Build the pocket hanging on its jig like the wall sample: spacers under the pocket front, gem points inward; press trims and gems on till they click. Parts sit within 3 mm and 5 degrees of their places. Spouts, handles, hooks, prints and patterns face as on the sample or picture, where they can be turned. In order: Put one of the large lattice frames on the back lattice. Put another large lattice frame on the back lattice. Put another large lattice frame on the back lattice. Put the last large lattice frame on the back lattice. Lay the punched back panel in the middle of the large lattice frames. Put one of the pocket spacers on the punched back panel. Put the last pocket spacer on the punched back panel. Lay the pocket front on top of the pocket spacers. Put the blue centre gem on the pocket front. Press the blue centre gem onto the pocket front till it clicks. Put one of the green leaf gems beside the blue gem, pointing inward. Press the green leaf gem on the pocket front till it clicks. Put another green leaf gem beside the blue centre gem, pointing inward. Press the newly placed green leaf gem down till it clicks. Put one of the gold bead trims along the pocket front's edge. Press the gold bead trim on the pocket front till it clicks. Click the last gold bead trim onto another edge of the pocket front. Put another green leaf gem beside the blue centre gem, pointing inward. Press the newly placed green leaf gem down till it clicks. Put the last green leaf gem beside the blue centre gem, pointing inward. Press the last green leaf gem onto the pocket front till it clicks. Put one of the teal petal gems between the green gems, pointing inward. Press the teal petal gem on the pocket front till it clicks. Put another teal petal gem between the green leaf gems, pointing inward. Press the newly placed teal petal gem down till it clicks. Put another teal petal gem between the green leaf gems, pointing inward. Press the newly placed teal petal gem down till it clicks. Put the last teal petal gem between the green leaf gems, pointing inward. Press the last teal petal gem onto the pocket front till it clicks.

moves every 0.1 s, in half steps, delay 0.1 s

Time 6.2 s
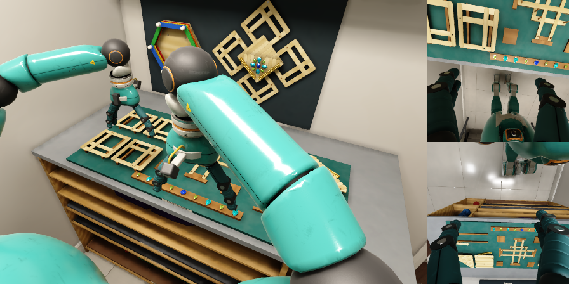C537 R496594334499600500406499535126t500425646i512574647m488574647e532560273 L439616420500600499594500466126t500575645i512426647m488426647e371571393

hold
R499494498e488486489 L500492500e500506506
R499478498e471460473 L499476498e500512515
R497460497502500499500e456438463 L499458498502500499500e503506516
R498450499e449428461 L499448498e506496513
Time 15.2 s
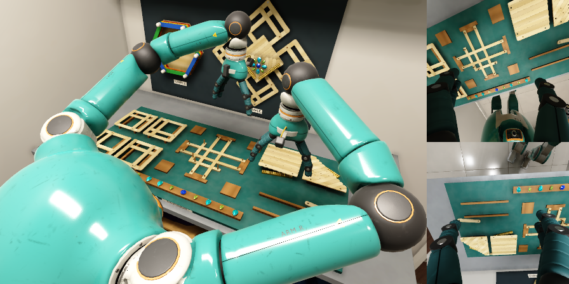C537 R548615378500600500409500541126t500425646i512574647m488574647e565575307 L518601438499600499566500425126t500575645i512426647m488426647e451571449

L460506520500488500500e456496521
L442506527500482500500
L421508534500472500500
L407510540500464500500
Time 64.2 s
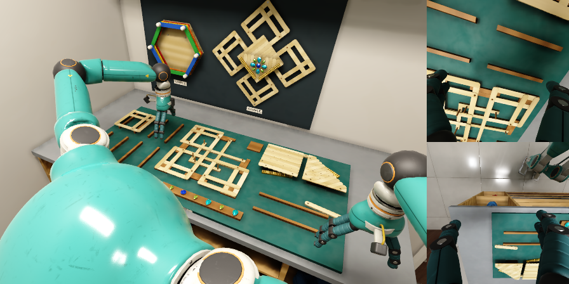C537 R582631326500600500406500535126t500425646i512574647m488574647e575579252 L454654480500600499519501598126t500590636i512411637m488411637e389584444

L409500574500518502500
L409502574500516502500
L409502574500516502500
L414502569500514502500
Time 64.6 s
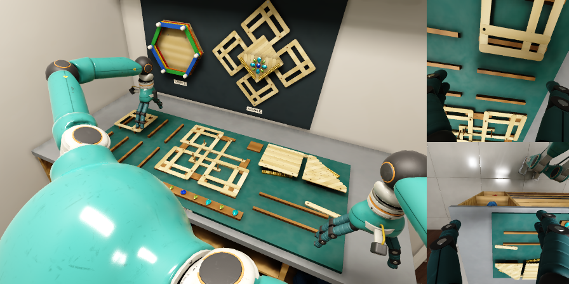C537 R582631326500600500406500535126t500425646i512574647m488574647e575579252 L432654498500600499534501594126t500590636i512411637m488411637e385584442

L421504563500512502500
L440520548500508502500e519508512
L463534532
L482532517502502500500
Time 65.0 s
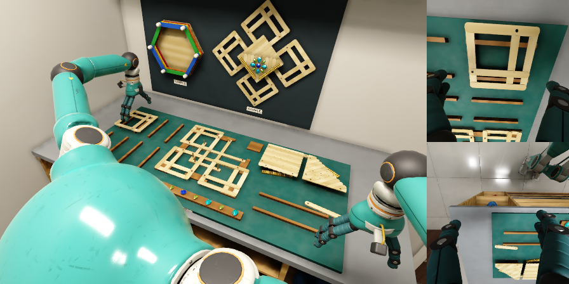C537 R582631326500600500406500535126t500425646i512574647m488574647e575579252 L415656512499600498542502591126t500590636i512411637m488411637e388586444

L493528504
L498514500
hold
L500500500
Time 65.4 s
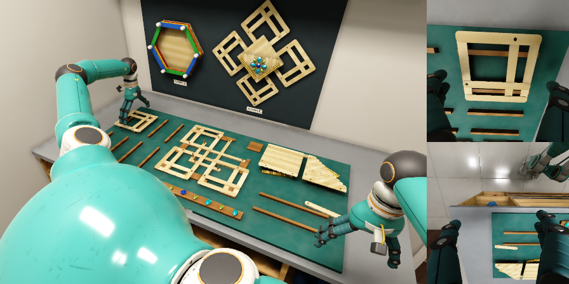C537 R582631326500600500406500535126t500425646i512574647m488574647e575579252 L413661514499600499543501590126t500590636i512411637m488411637e390588445

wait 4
L502508500
L501520498
L501528496
L499532496502500500500
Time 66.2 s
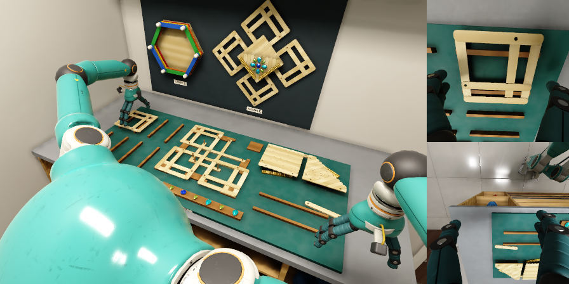C537 R582631326500600500406500535126t500425646i512574647m488574647e575579252 L413663514499600499542501591126t500590636i512411637m488411637e390588445

L500528498
L500520500
L500512500
hold
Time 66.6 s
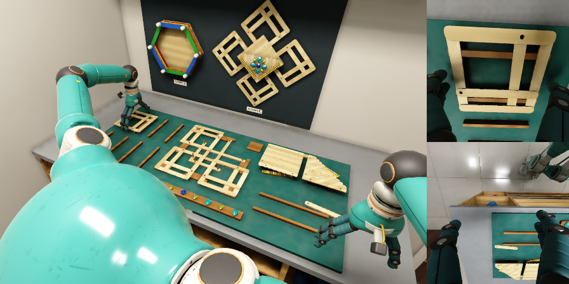C537 R582631326500600500406500535126t500425646i512574647m488574647e575579252 L413669513499600500542500591126t500590636i512411637m488411637e390590446

hold
Lt500497503i500503503m500503503
Lt500489507i500510507m500511507
Lt500499501i500502502m500502502
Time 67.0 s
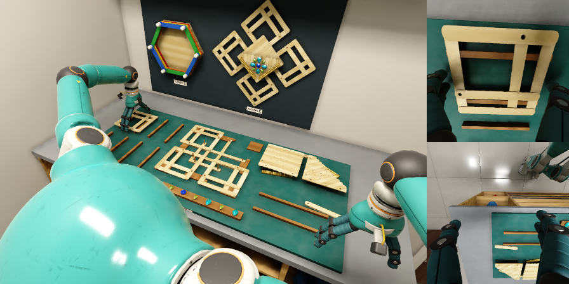C537 R582631326500600500406500535126t500425646i512574647m488574647e575579252 L413670513500600500542500591126t500589637i512412638m488412638e390590446

Lt500495503i500504502m500504502
Lt500494503i500505502m500504502
hold
hold
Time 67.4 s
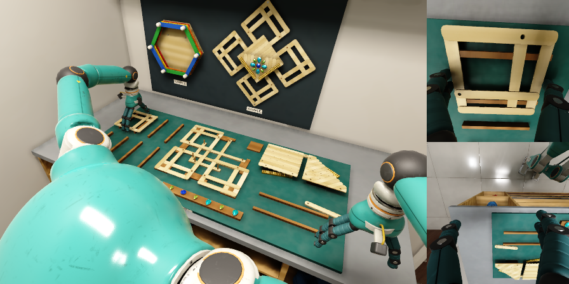C537 R582631326500600500406500535126t500425646i512574647m488574647e575579252 L413670513500600500542500591126t500584640i512417641m488417641e390590446

Lm500504502
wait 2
L500490500
L500476500
L502456500
L507444496
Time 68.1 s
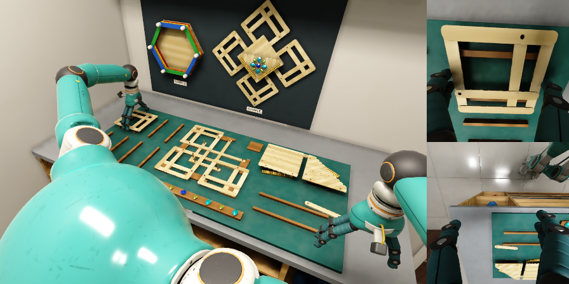C537 R582631326500600500406500535126t500425646i512574647m488574647e575579252 L413668513500600500542500591126t500582641i512418641m488418642e389589445

L541454483
L579474470
L602490462
L611498458
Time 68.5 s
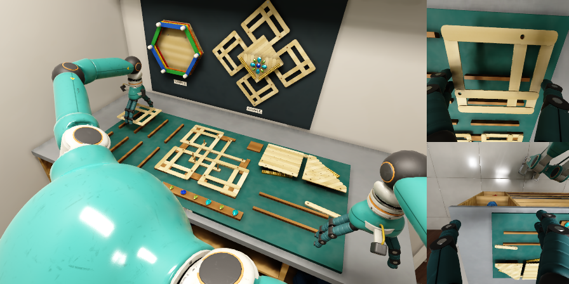C537 R581631326500600500406500535126t500425646i512574647m488574647e575579252 L419659511500600500543500591126t500582641i512418641m488418642e389586444

L612500455
L610500456500500498500e539498517
L610500456e546498517
L612500455e554500519
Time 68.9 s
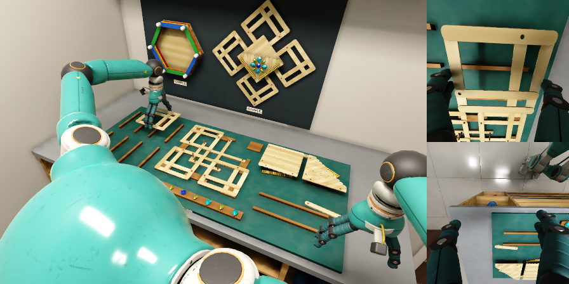C537 R582631326500600500406500535126t500425646i512574647m488574647e575579252 L446658500499600500542500591126t500582641i512418641m488418642e395586447

L610500454
L610498456
L610500456
L610500456
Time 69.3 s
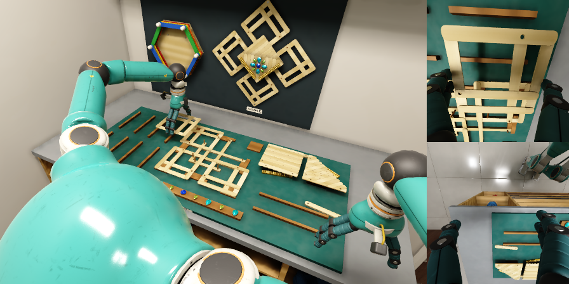C537 R582631326500600500406500535126t500425646i512574647m488574647e575579252 L467658492499600500542500591126t500582641i512418641m488418642e408587451

L609500456
L610500456
L610500456e595500499
L610498456e597500492
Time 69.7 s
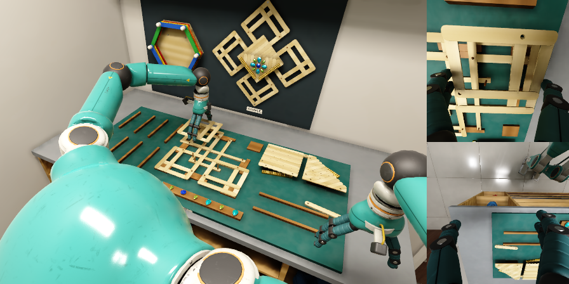C537 R582631326500600500406500535126t500425646i512574647m488574647e575579252 L494658481499600500543501591126t500582641i512418641m488418642e426589454

L610498456
L609500456498500500500i500505502
L603502458
L595504461
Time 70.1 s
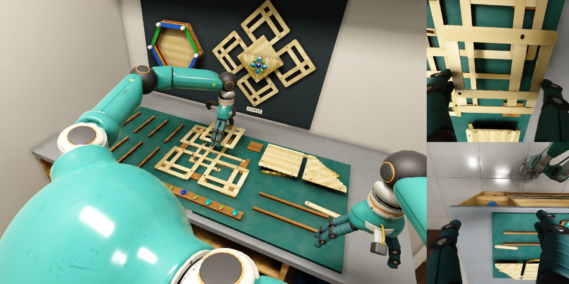C537 R582631326500600500406500535126t500425646i512574647m488574647e575579252 L518657471498600499543501590126t500582641i512418641m488418642e448591451

L573518471
L548532480
L522536490
L508526498
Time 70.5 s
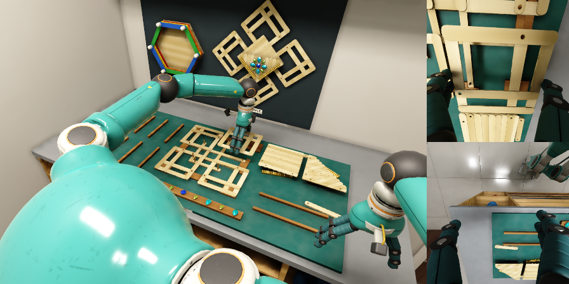C537 R582631326500600500406500535126t500425646i512574647m488574647e575579252 L534661464498600499543502590126t500583641i512419642m488418642e464595444

L500514500
hold
hold
hold
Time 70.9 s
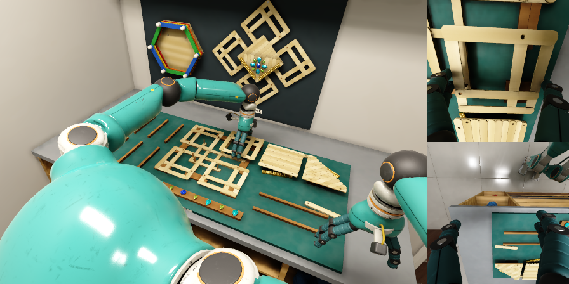C537 R582631326500600500406500535126t500425646i512574647m488574647e575579252 L535665464499600499543501590126t500583641i512419642m488418642e465597444

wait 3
L498502500
L496506501500500498500
L496508501
L498510500
L500510500
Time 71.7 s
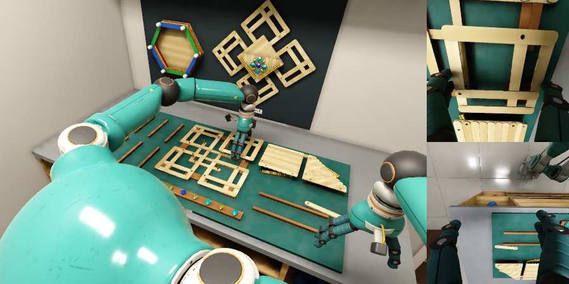C537 R582631326500600500406500535126t500425646i512574647m488574647e575579252 L535666464499600499543501590126t500583641i512419642m488418642e464597445

L500512500
L500510500
L500510500
L500508500
